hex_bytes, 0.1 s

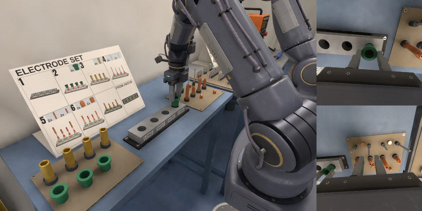R 128 307 905, 0 100 0, 63 0 77, 26. L 73 368 713, 0 100 0, 63 0 77, 41. Base. Camera 448, 0 50 86, 100 0 0

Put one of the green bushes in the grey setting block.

800800800800800800C328007FD82A800800800BDE800800800
